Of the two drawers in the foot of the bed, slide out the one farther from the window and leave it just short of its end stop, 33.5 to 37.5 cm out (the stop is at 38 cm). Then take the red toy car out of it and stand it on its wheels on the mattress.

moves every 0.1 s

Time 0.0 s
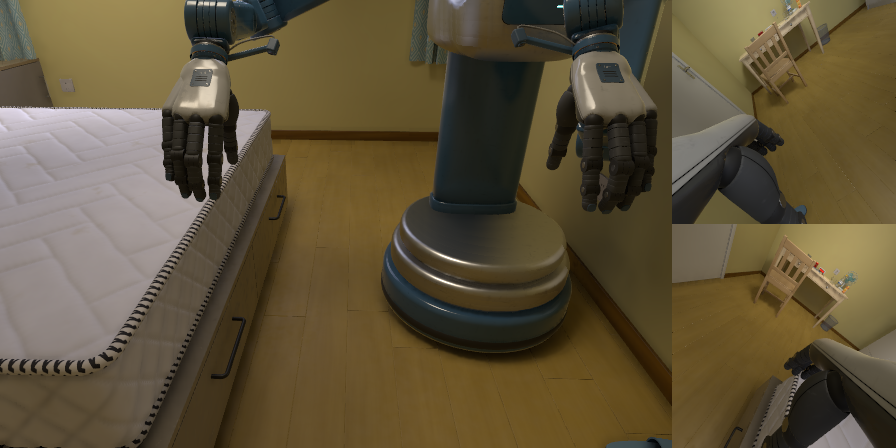C529 R447580441500600500497500400136t521485675i530648677m506649678r482650673l460647646e449521581 L598574419500600500503500600136t521515675i530352677m506351678r482350673l460353646e661584508

R501498501 L501499501
R501500501 L501500501
R501504501e499505498 L501505500e499505499
R501510501e499512498 L501511500e499512499
R501516501e499518498 L501517501e499518499
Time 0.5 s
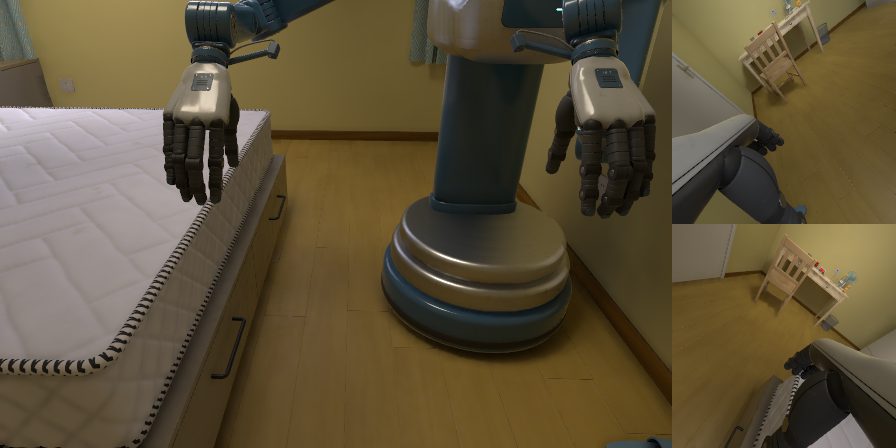C529 R447582442500600500497500400136t521485675i530648677m506649678r482650673l460647646e449524581 L598576419501600500503500600136t521515675i530352677m506351678r482350673l460353646e661586509

R500521500e500521498 L500520501e499520500
R500525501e500522498 L501525501e501522502
R501523501e500521499 L501523501e501522501
R501521501e500521499 L501522501e500521501
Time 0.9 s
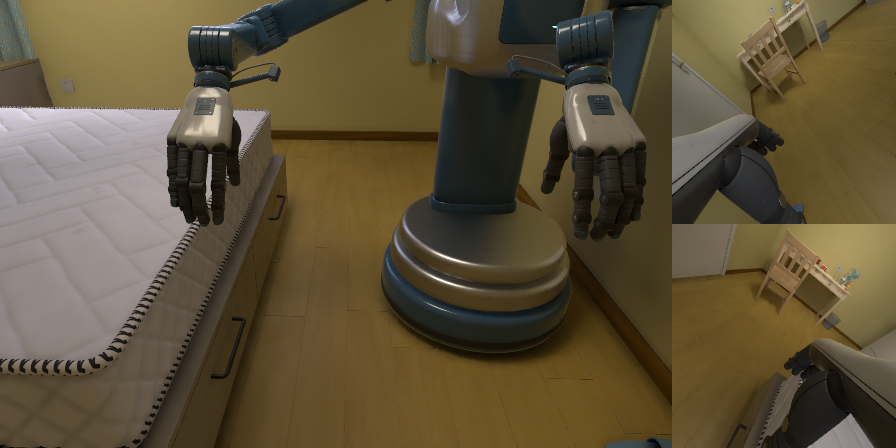C529 R447593442500600501497501400136t521485675i530648677m506649678r482650673l460647646e449533581 L598587419501600500503499600136t521515675i530352677m506351678r482350673l460353646e662595509

R501517501e499520499 L500518501e498520499
R501518501e499520499 L501519501e498520499
R501519500e499520498 L501519500e499520499
R501520500e500520498 L501521500e500520500
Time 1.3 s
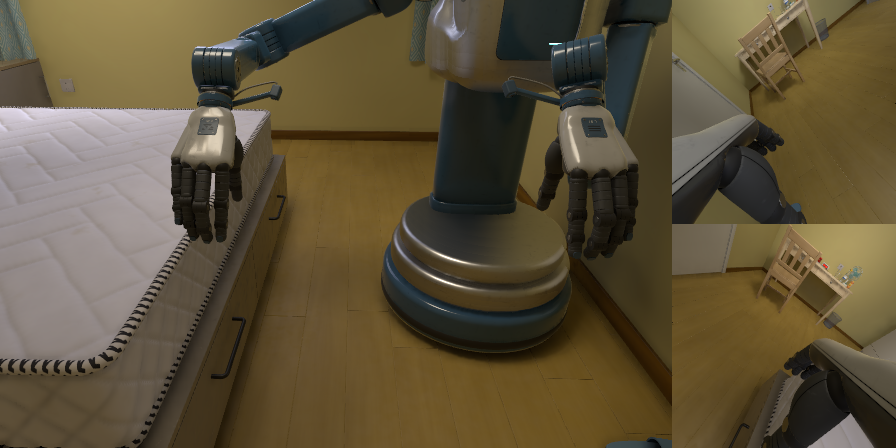C529 R447602442500600500497500400136t521485675i530648677m506649678r482650673l460647646e449542581 L598596419501600500503500600136t521515675i530352677m506351678r482350673l460353646e662604509

R501518501e499520499 L500519501e499520499
R501518501e499520499 L500519501e499520499
R501518501e499520499 L501518501e499520499
R500518500e499520498 L501519500e499520499
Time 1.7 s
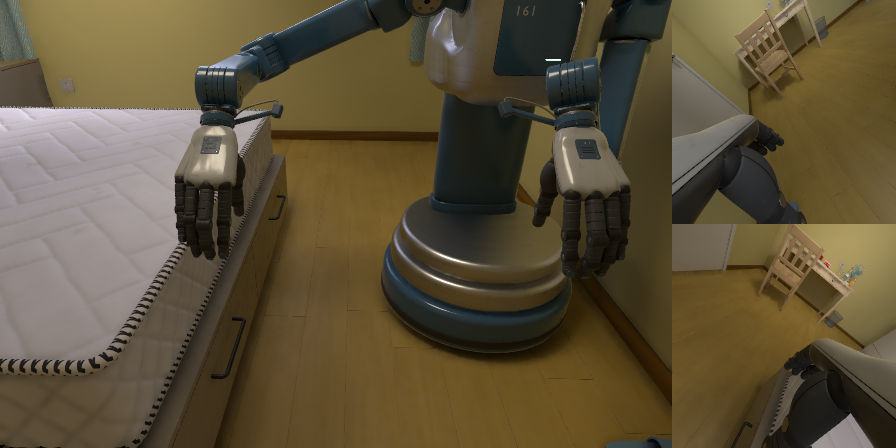C529 R447611442500600500497500400136t521485675i530648677m506649678r482650673l460647646e449551581 L598604419501600500503500600136t521515675i530352677m506351678r482350673l460353646e662613509

R500519501e499521498 L501519500e499520499
R501518501e499520499 L500519501e499520499
R501519501e500520499 L501520501e499520500
R501518500e499520498 L501519501e499520499
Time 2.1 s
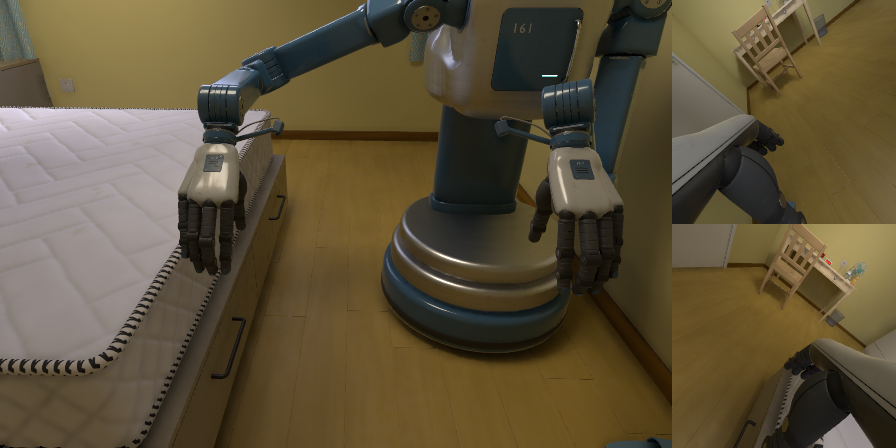C529 R447619442500600500497500400136t521485675i530648677m506649678r482650673l460647646e449559581 L598613419501600500503500600136t521515675i530352677m506351678r482350673l460353646e662622509

R500516500e499520498 L501516500e498520497
R501511501e499517499 L500511500e497517495
R501505501e499510499 L500506501e498510497
hold
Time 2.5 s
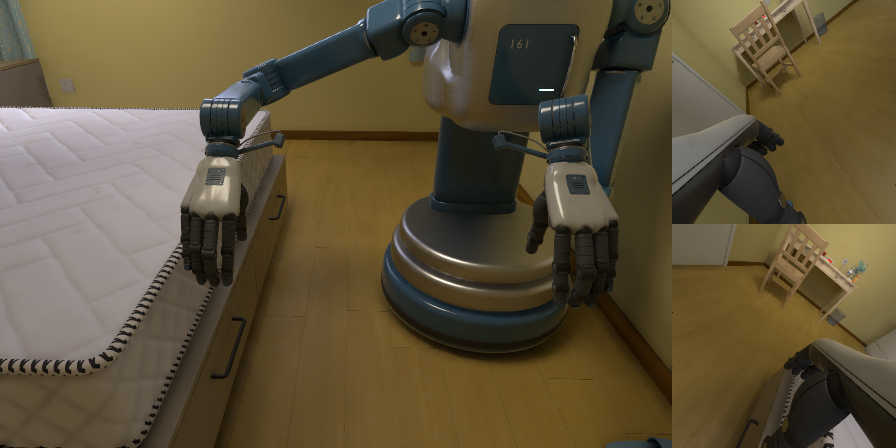C529 R447625442500600500497500400136t521485675i530648677m506649678r482650673l460647646e449567581 L598619419501600501503499600136t521515675i530352677m506351678r482350673l460353646e661629508

hold
L501499500
hold
hold
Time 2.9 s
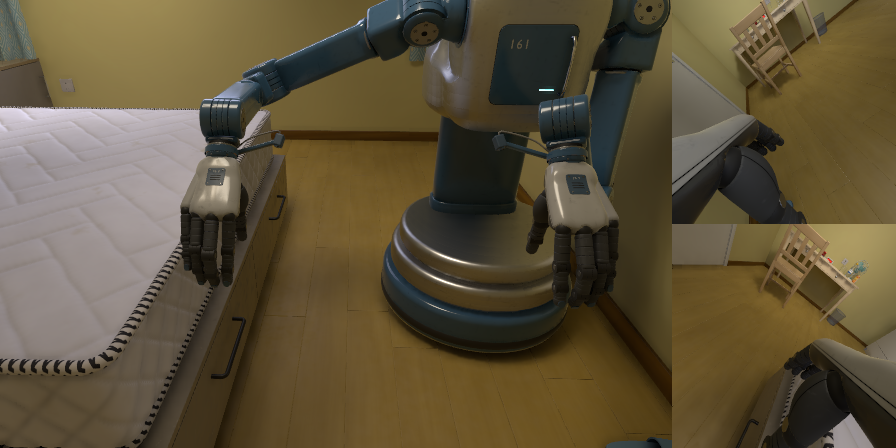C529 R447625442500600500497500400136t521485675i530648677m506649678r482650673l460647646e449567581 L598619419501600500503500600136t521515675i530352677m506351678r482350673l460353646e661629508

R503503500498505502500t500503501i500497501m500497500r500497500l500498501
R505507500496510504500t500506501i500493501m500493500r500493500l500495503
R507510500494513505500t500510501i500490501m500490500r500490500l500493504
R509511499492514506500t500510500i500490500m500489500r500490500l500494503
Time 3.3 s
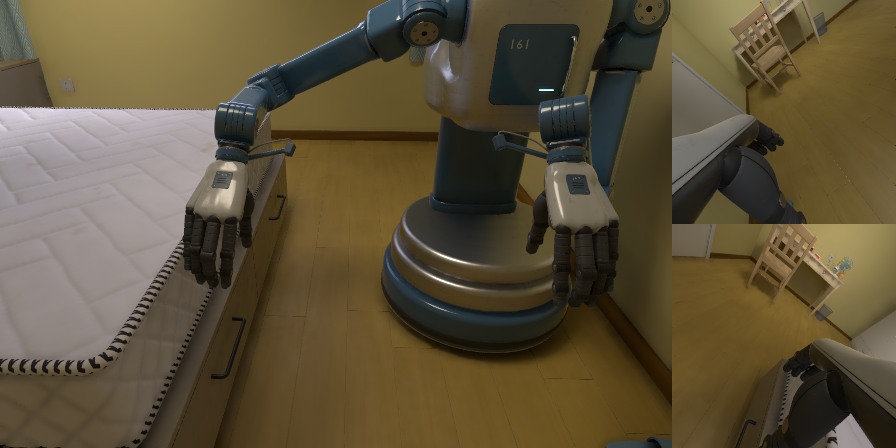C529 R448628441496600496484495401129t521491677i530641678m506642678r482643673l460642648e453572584 L598619419501600500503500600136t521515675i530352677m506351678r482350673l460353646e661629508

R510513499492515507500t500510500i500491500m500489500r500490500l501493503
R510513498492516507500t500510500i500491500m500489500r500490500l501494503
R510512498492516507500t500511500i500490500m500490500r500489500l500494502
R511513498492516507500t500511500i500489500m500490500r500489500l499494502
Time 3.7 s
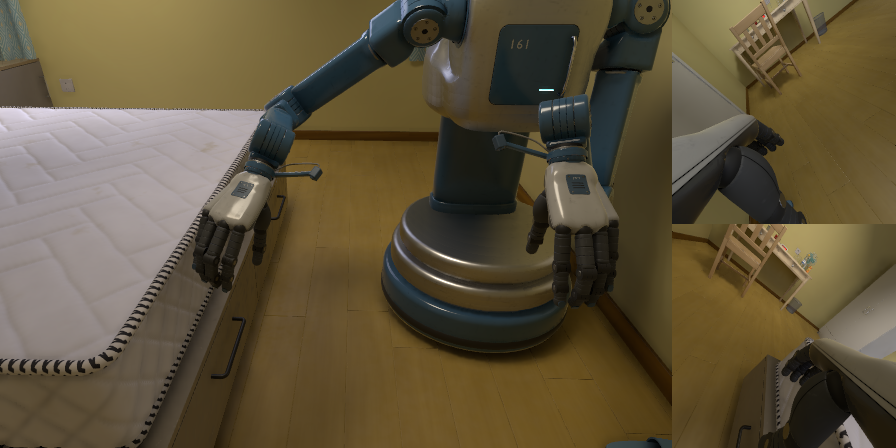C529 R451634440484598486462481409102t521504677i530628678m506628678r482629673l461632653e465590586 L598619419501600500503500600136t521515675i530352677m506351678r482350673l460353646e661629508

R511513498492516507500t500511500i500489500m500489500r500489500l500491502
R510513498493516506500t500511500i500489500m500489500r500489500l500490501
R510513498493516506500t500511500i500490500m500489500r500489500l500490500
R511514497493516507500t500510500i500490500m500489500r500489500l500490500
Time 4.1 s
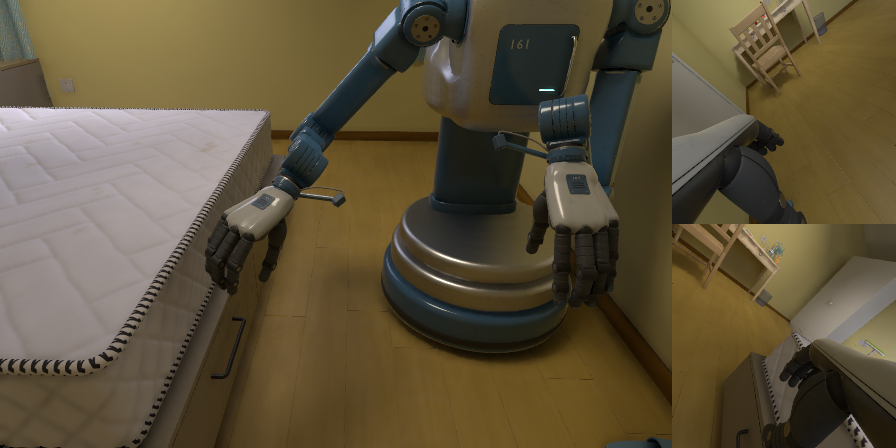C529 R454639439472594481444468424074t521518677i530614678m506615678r482615673l461619655e484610584 L598619419501600500503500600136t521515675i530352677m506351678r482350673l460353646e661629508

R511514497493516507500t500510500i500489500m500489500r500489500l500490500
R510513497493516507500t500509500i500489500m500489500r500489500l500490500
R509514497493516507500t500509500i500489500m500489500r500489500l500490500
R508514497493516507500t500509500i500489500m500489500r500490500l500490500e548526482
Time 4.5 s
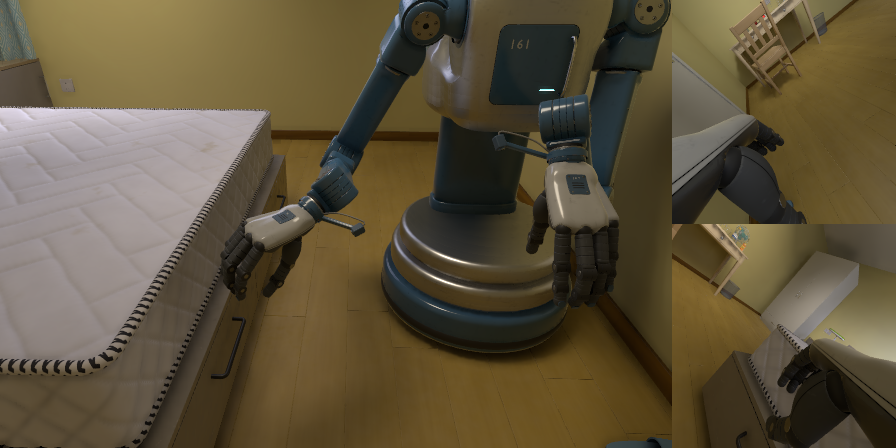C529 R457645437459589479431455443049t521530677i530600678m506600678r482601673l461606655e506625578 L598619419501600500503500600136t521515675i530352677m506351678r482350673l460353646e661629508

R508514498493516507500t500510500i500494500m500495500r500495500l500490500e545521481
R507514498493516507500t500504500i500498500m500499500r500496500l500495500e544519479
R507515497493516507500t500507498i500494498m500497499l500496500e541516477
R507515497493516507500t500499500i500498500m500498500l500499500e525510476
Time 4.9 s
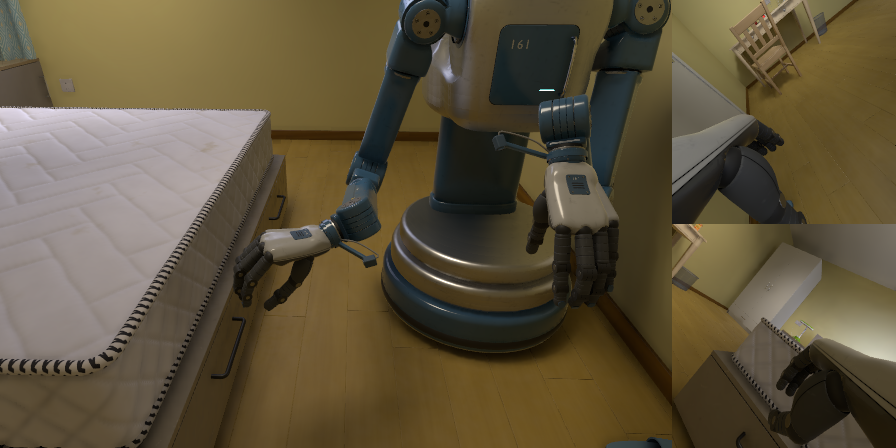C529 R459651436446582481425443466034t522538676i530593678m506595678r482594673l461597655e525633570 L598619419501600500503500600136t521515675i530352677m506351678r482350673l460353646e661629508

R505514497493517507500t500502500i500499500m500498500r500499500l500499500e510505475
R503517497493516506500t501509498i500496499m500498499e500502474
R500532496495513505500t500500501i500501500m500499500e495501476
R495546496496510504500t500499500i500500501e500502476
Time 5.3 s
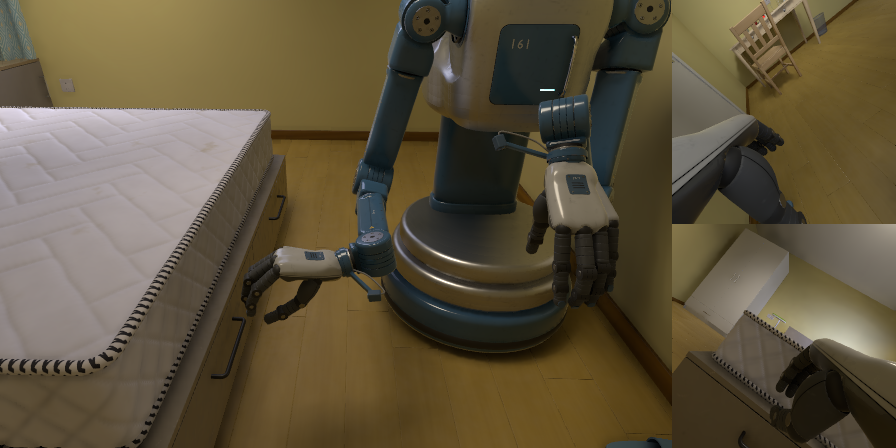C529 R460660435435575486426434490024t522545675i530589677m506592677r482593673l461596655e527634560 L598619419501600500503500600136t521515675i530352677m506351678r482350673l460353646e661629508

R489553496497508503500t500507499i500496500m500498500e505502476
R486550498497507502500t500499500i500501500m500501500e506501476
R487541499498505501500m500501500e504501479
R491530500499504501500e502501483
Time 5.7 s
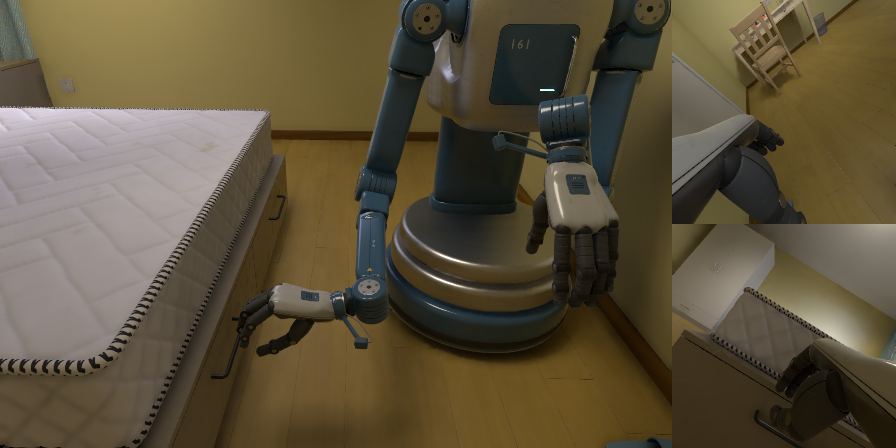C529 R454682434431571490428430501027t522543676i530591678m506592678r482593673l461596655e528635551 L598619419501600500503500600136t521515675i530352677m506351678r482350673l460353646e661629508

R495515501e501500490
hold
R500498501500500499500
hold
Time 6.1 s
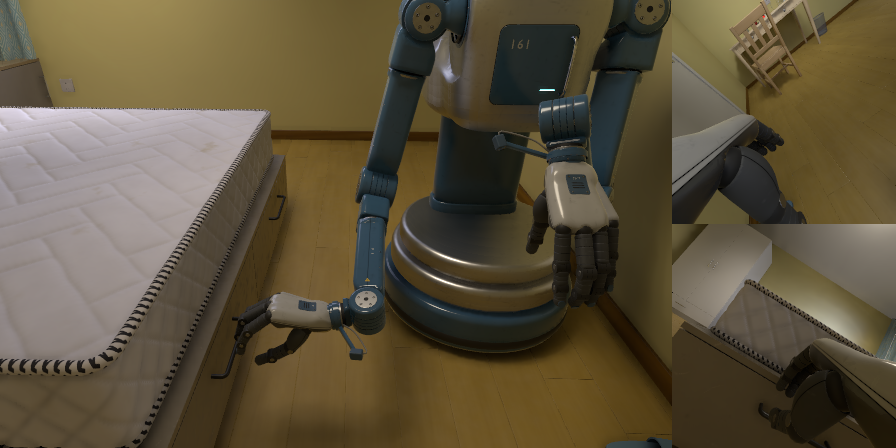C529 R453686434430571491428430502030t522541676i530592678m506592678r482593673l461596655e529635548 L598619419501600500503500600136t521515675i530352677m506351678r482350673l460353646e661629508

hold
hold
R500498500
R500497500
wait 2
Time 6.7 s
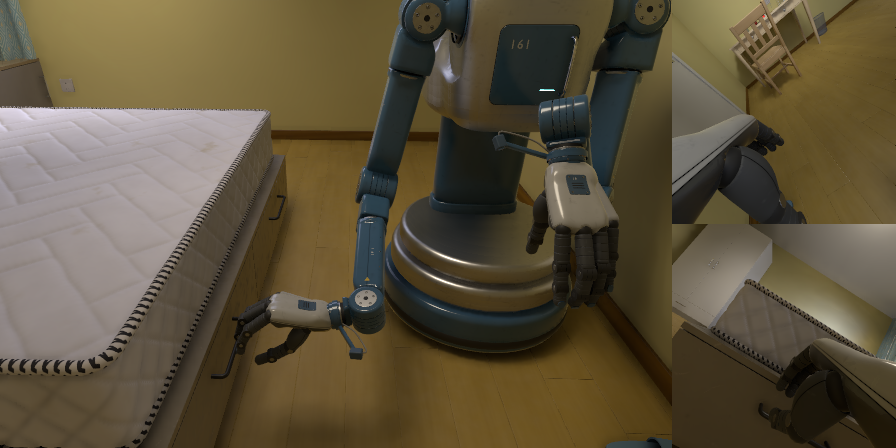C529 R453685434431571491428430502030t522541676i530592678m506592678r482593673l461596655e529635548 L598619419501600500503500600136t521515675i530352677m506351678r482350673l460353646e661629508

hold
R495505508
R490513515
R485519519
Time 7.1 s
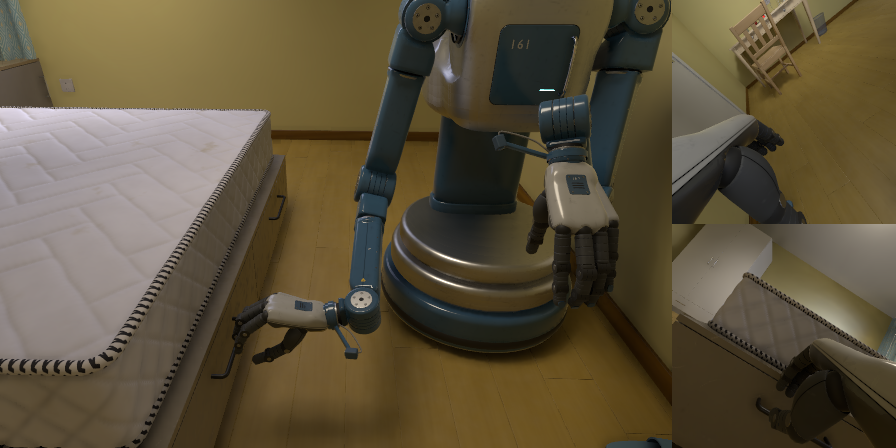C529 R450690438431571491428430502030t522541676i530592678m506592678r482593673l461596655e528635550 L598619419501600500503500600136t521515675i530352677m506351678r482350673l460353646e661629508

R484520518
R484518515
R485516510
R486513504
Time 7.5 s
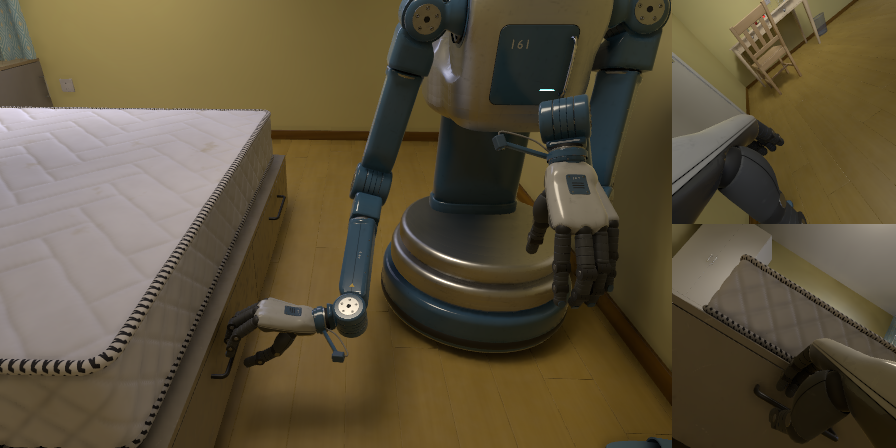C529 R443698444430571491428430502030t522541676i530592678m506592678r482593673l461596655e525634553 L598619419501600500503500600136t521515675i530352677m506351678r482350673l460353646e661629508

R487512500
R487512499
R489510499
R494505499
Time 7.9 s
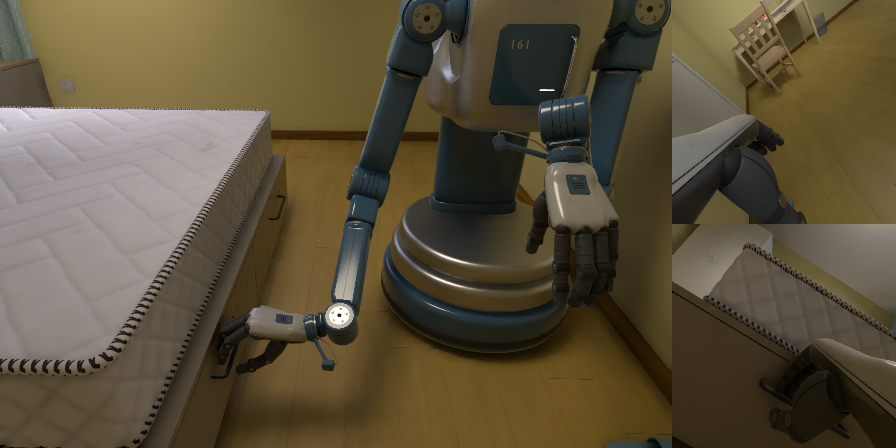C529 R438703443430571491428430502029t522541676i530592678m506590677r482593673l461596655e523634549 L598619419501600500503500600136t521515675i530352677m506351678r482350673l460353646e661629508

Rm500502501
hold
Rm500504502
Rt500501500i500499500m500501501r500498500l500498500
Rt500504500i500495500m500497501r500495500l500495500
Rr500495500l500495500
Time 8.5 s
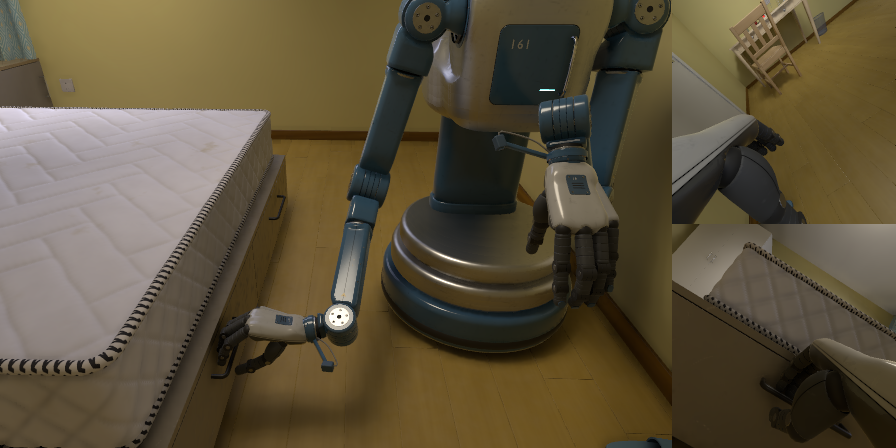C529 R438703443430571491429430502024t522543676i530589678m506588678r482590673l461593655e523634548 L598619419501600500503500600136t521515675i530352677m506351678r482350673l460353646e661629508

Rt500504500i500495500m500496500r500495500l500495500
Rt500503500i500495500m500496500r500495500l500495500
Rt500503500i500495500m500496500r500495500l500495500
R500498500t499503500i500495500m500496500r500495500l500495500
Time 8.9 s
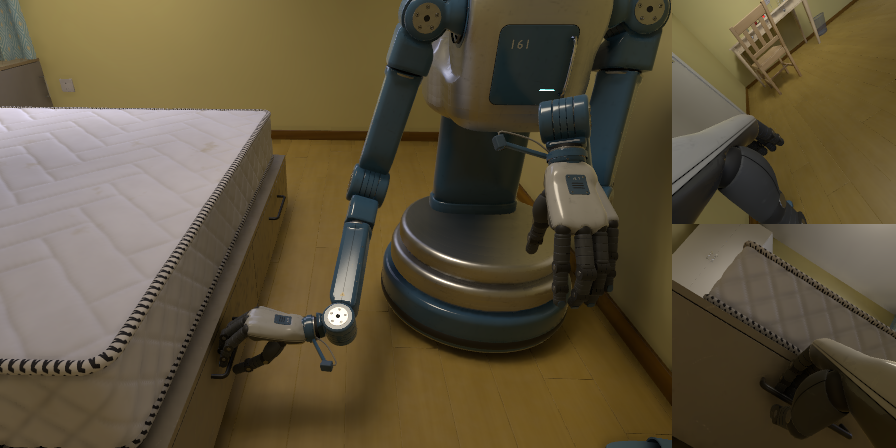C529 R437704443431571491428430502015t522547676i530584678m506583678r482584673l461587655e522634548 L598619419501600500503500600136t521515675i530352677m506351678r482350673l460353646e661629508

Rt499503500i500495500m500495500r500495500l500495500
Rt500504500i500500499m500495500r500499500l500495500
Rt500504500i500501499m500501500l500495500
Rt500504501r500501499l501495500
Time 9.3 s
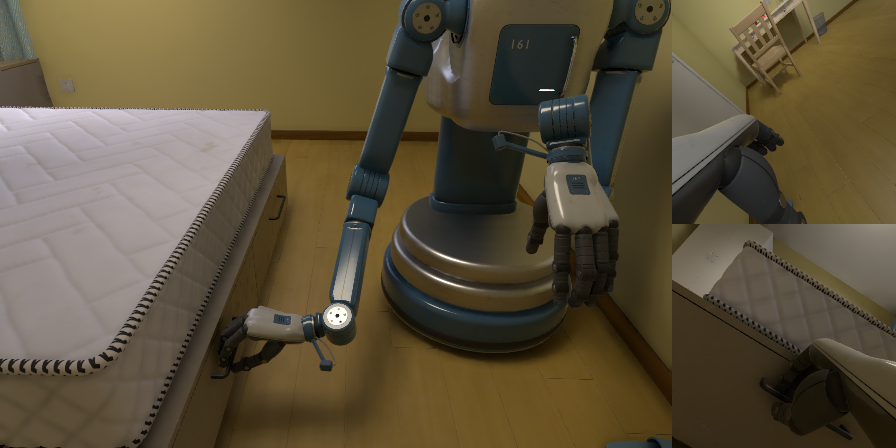C529 R437703443431571491428430502009t521551676i530583678m506581678r482583673l460581655e522634548 L598619419501600500503500600136t521515675i530352677m506351678r482350673l460353646e661629508

Rt500504500i500501500m500501499l501499500
Rt500505500
Rt500506500i500501500
hold
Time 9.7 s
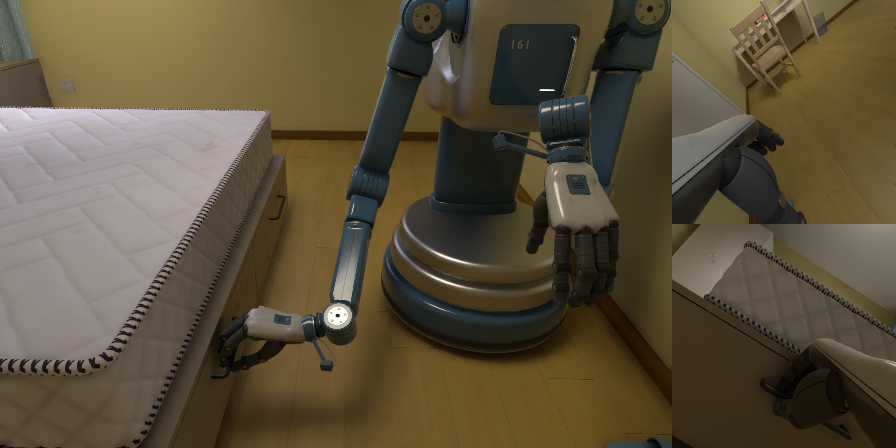C529 R437703443431571491428430502005t521556677i530584678m506582678r482583673l461581655e522634548 L598619419501600500503500600136t521515675i530352677m506351678r482350673l460353646e661629508

Rt500500499
Rt501512495i499493498m500496498r500498499
Rt503526489i499486496m500492497r501496499
R501498500t504534484i499482493m500490495r501495498
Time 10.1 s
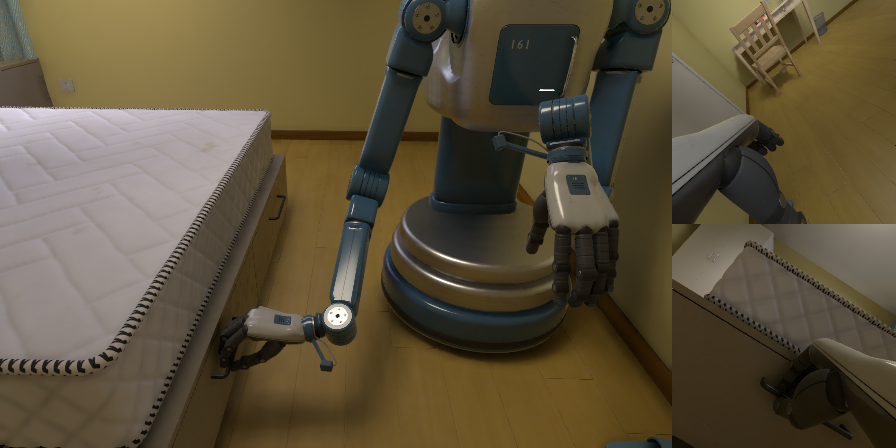C529 R437704443431572491428431502001t522559676i529582677m505581677r482583672l461581655e522634548 L598619419501600500503500600136t521515675i530352677m506351678r482350673l460353646e661629508

R507498500t504533485l500498499
R514497500m501491496l500497499
R524497499t503531486
R531497499
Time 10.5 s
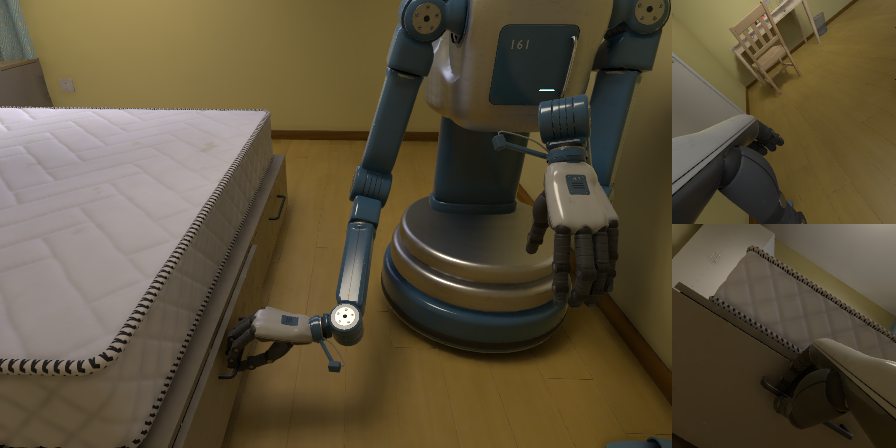C529 R443704443431572491428431501000t522560675i530582677m506580677r483583672l461581655e525634549 L598619419501600500503500600136t521515675i530352677m506351678r482350673l460353646e661629508

R539496499e516504502
R545496498e508502502
R550497498e508502500
R553496498e506501498
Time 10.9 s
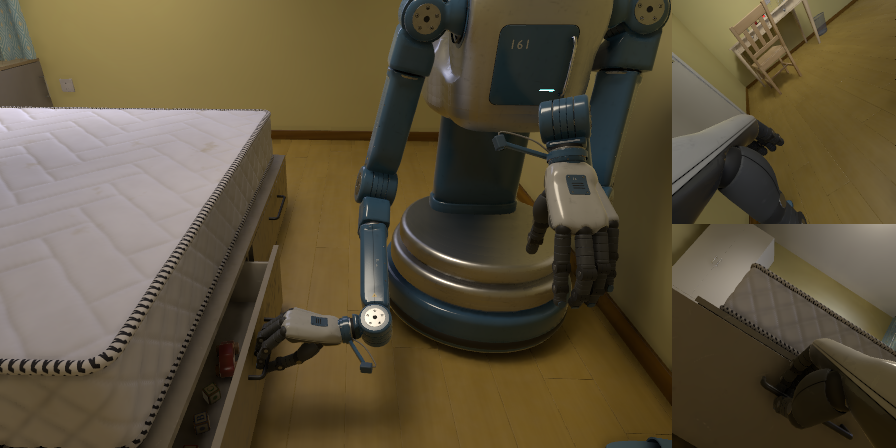C529 R462704442431571491428430501000t522560675i530582677m506580677r483583672l461581655e529635550 L598619419501600500503499600136t521515675i530352677m506351678r482350673l460353646e661629508

R554496497e503500495
R553497497e506501493
R553497498e516503494
R554496498
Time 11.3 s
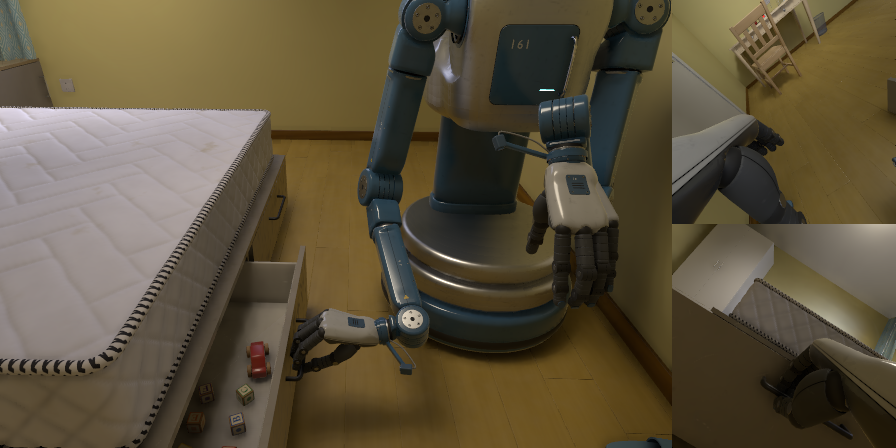C529 R483704442430571491428430501000t522560675i530582677m506580677r483583672l461581655e532636549 L598619419501600500503500600136t521515675i530352677m506351678r482350673l460353646e661629508

R554496497
R554497497
R554496498
R554496497
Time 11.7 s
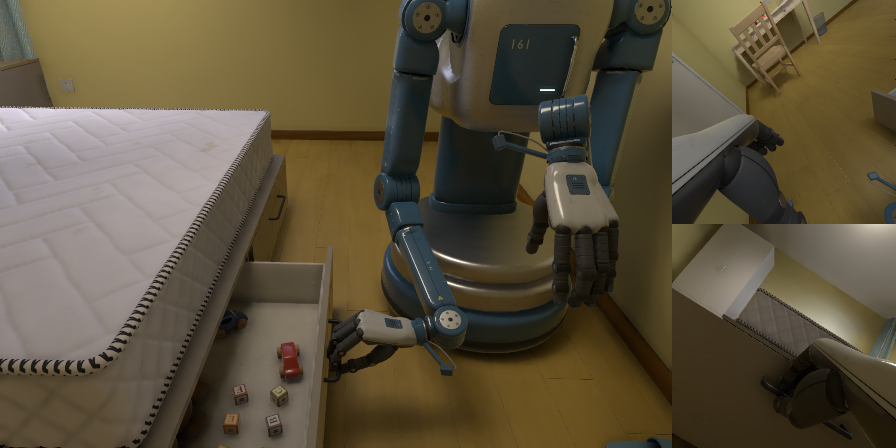C529 R505704441431572491428431501000t522560675i530582677m506580677r483583672l461581655e544637547 L598619419501600500503500600136t521515675i530352677m506351678r482350673l460353646e661629508

R550496497
R546496497e518500488
R539496498e506499485
R531496498e502499486
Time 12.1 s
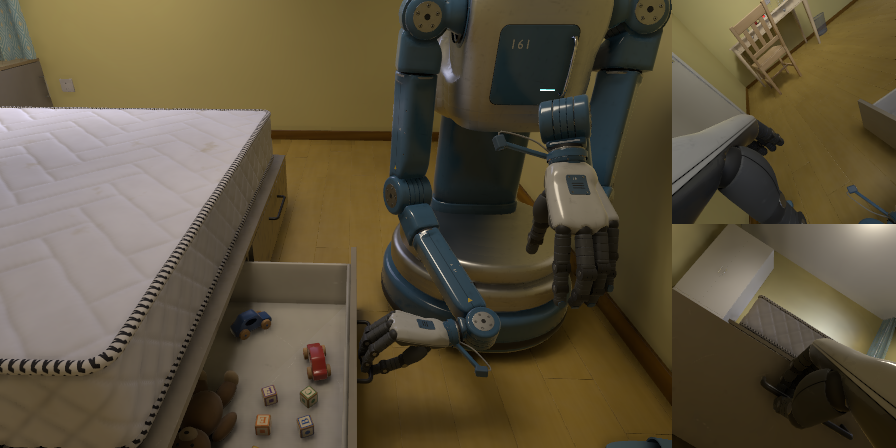C529 R522704440430571491428430501000t522560675i530582677m506580677r483582672l461581655e551637543 L598619419501600500503500600136t521515675i530352677m506351678r482350673l460353646e661629508

R522496498e504499490
R516496498t503530487
R509496499
hold
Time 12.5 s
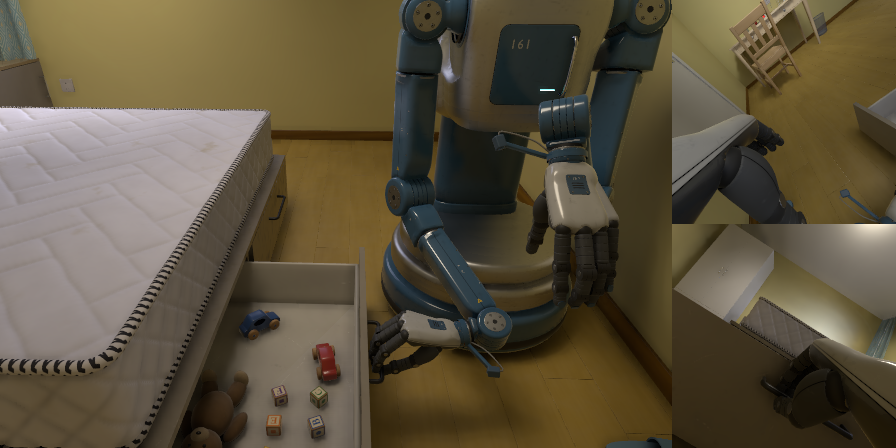C529 R527704440431572491428431501000t522560675i530582677m506580677r483582672l461581655e552637541 L598619419501600500503500600136t521515675i530352677m506351678r482350673l460353646e661629508

hold
R503496499t502523491i499488496m500494497r500497499
R504495499t501508497i500496499m500498499r500499500l500499500
R504494499t500499500i500501500m500501500r500501500l500501500
R505493500
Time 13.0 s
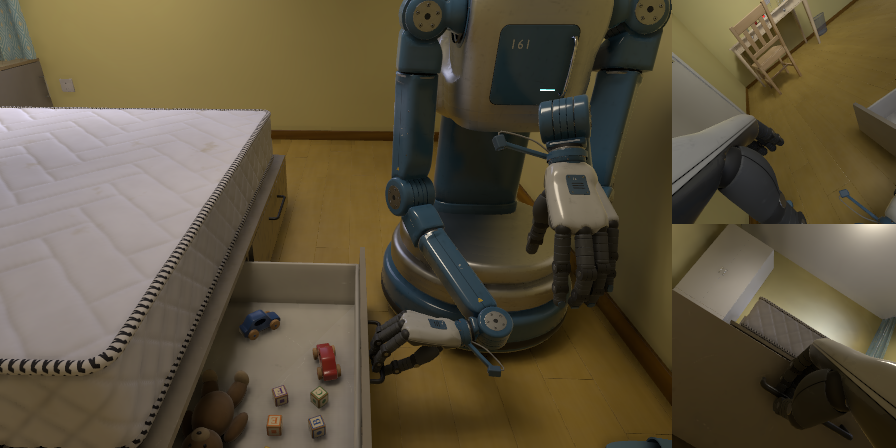C529 R528703440431572491428431502004t521557676i530583677m506582678r482584673l461582655e552637541 L598619419501600500503500600136t521515675i530352677m506351678r482350673l460353646e661629508

R505493500t500500499r500501500l500501500e499500497
R506493500i500500499m500500499r500501500l500502500e496500496
R511488501t501500499i500502500m500501499r500502499l500504500e499500499
R516480503t501493500i500507500m500504499r500506499l500509500e500500503
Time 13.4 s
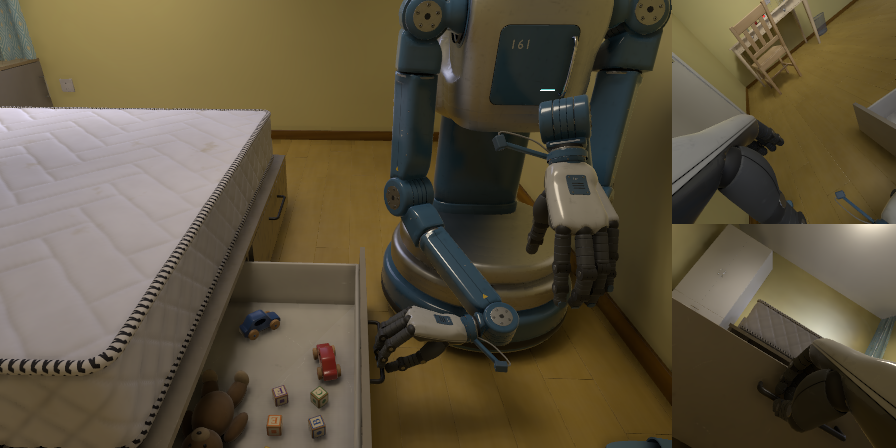C529 R532699440431572491428431502007t522556675i530585677m506584678r482586672l461585655e552637541 L598619419501600500503499600136t521515675i530352677m506351678r482350673l460353646e661629508

R515469507501500496500t500486501i500511501m500509500r500510500l500510500e491501510
R510460511502499492500t500484501i500513501m500511500r500512501l500511500e484501519
R504455515502498488500t499485500i500512500m500511500r500511501l500512500e487501530
R498452517503497487500t500487500i500512500m500511500r500511500l500512500e489500533
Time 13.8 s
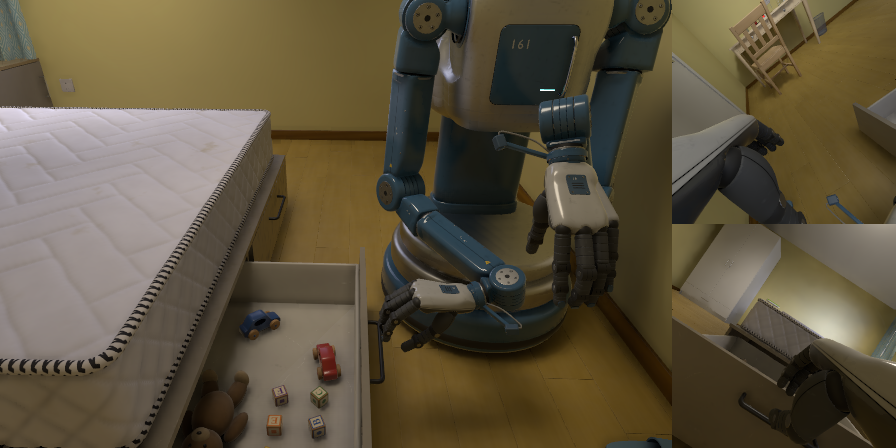C529 R536683445442581491419442498040t521537676i530601678m506597678r482600673l461600655e547638549 L598619419500600501503499600136t521515675i530352677m506351678r482350673l460353646e661629508

R488455518503497486500t500488500i500511500m500511500r500511500l500512500e484499531
R478463520504497484500t500489500i500511500m500511500r500511500l500511500e477497529
R465476521504497483500t500489500i500510500m500510500r500510500l500510500e471495530
R455486521504497484500i500506500m500506500r500506500e467492531
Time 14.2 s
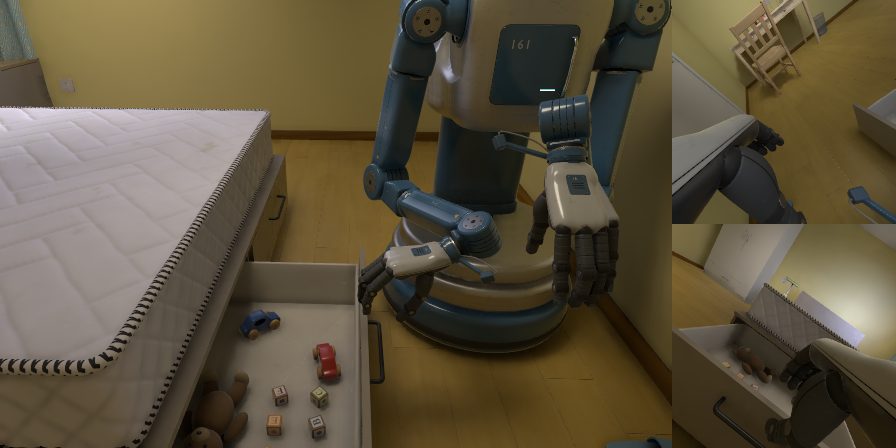C529 R526670454465594494407465491068t521523676i530615678m506611678r482613673l461614655e537636564 L598619419500600501503499600136t521515675i530352677m506351678r482350673l460353646e661629508

R450494520504497484500i500502500r500502500e472491533
R447498520503497484500i500499500r500499500e476490533
R446501521503497484500i500498500e473488531
R447503521503497484500i500497500e470486527
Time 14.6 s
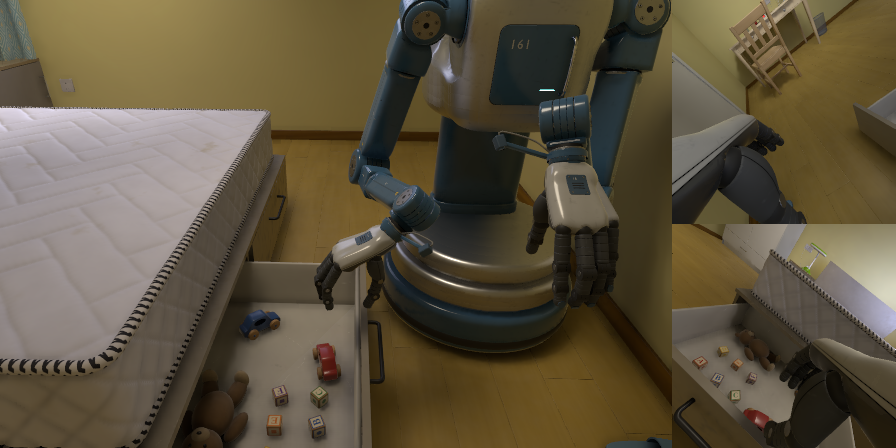C529 R505671463492600498402491484071t521521676i530614678m505612678r482614673l461616655e525632578 L598619419500600500503500600136t521515675i530352677m506351678r482350673l460353646e661629508

R455511518503497486500r500499500
R465522516503497487500i500498500
R478535512502498490500
R489543509502499493500e498496509
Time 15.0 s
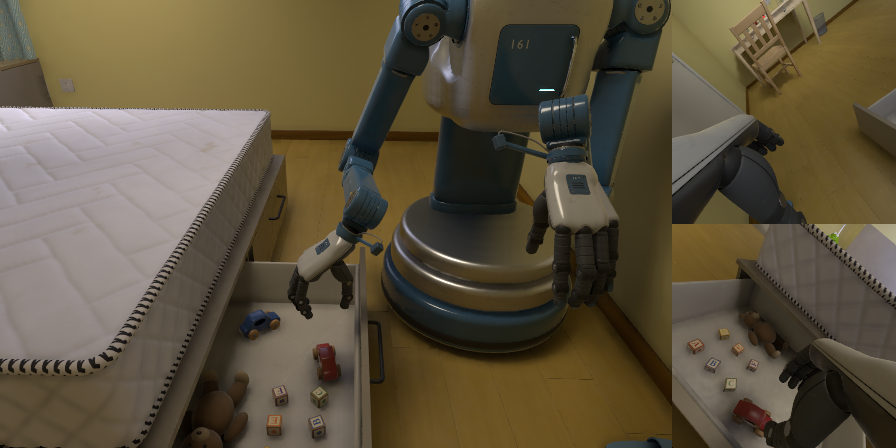C529 R493683469512599502403512480070t521521676i530612678m505612678r482613673l461616655e517627586 L598619419500600500503500600136t521515675i530352677m506351678r482350673l460353646e661629508

R497541507501499495500e500498505
R499533505501499496500e502500503
R500520504500500498500e503501501
hold
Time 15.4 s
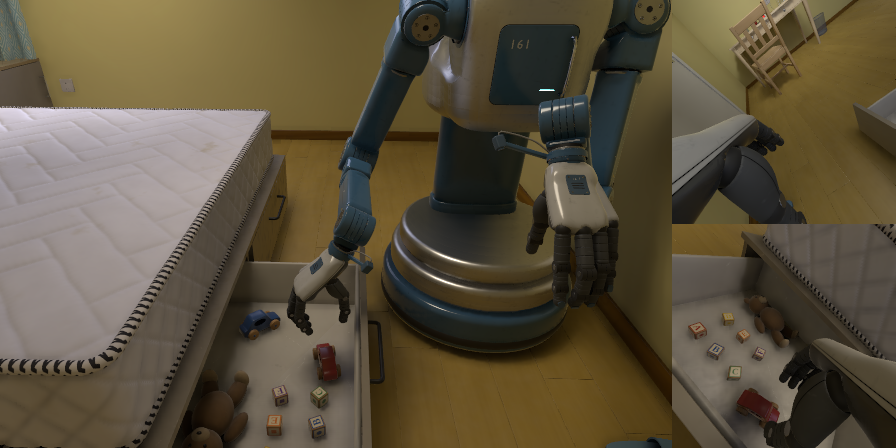C529 R493695471518598504404518479070t521521676i530612678m505612678r482613673l461616655e517627587 L598619419501600500503500600136t521515675i530352677m506351678r482350673l460353646e661629508

R501500501
hold
hold
hold
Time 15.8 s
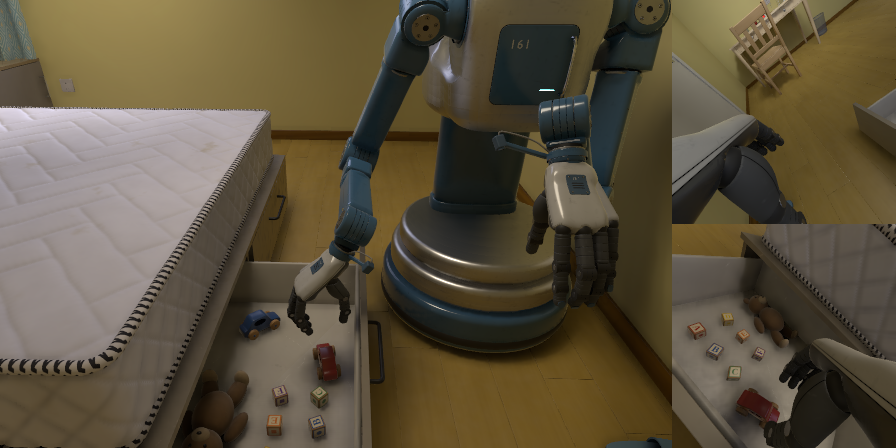C529 R493695471517598504404517480070t521521676i530612678m505612678r482613673l461616655e517627588 L598619419501600500503500600136t521515675i530352677m506351678r482350673l460353646e661629508

R500510500
R500523500
R501532501500501500500
R500533501e505503496
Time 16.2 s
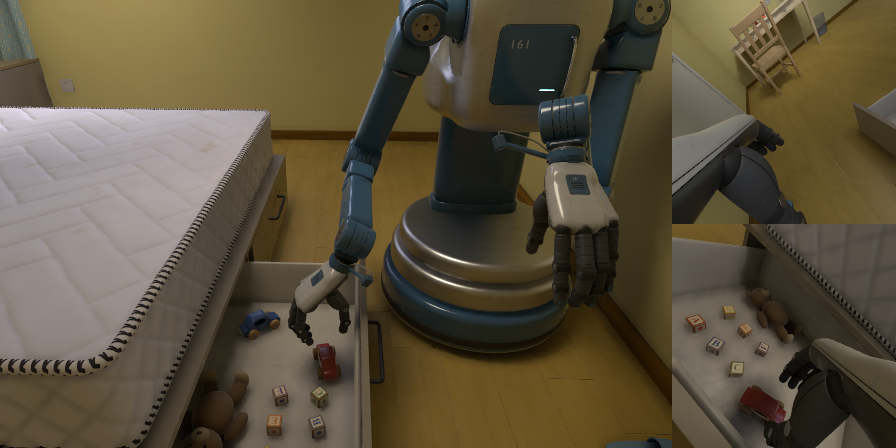C529 R493706471518598504404518480070t521521676i530612678m506612678r482613673l461616655e520628587 L598619419501600500503500600136t521515675i530352677m506351678r482350673l460353646e661629508

R500531501e504502496
R500527501e504502496
R500524501e505503496
R500522500e504503495
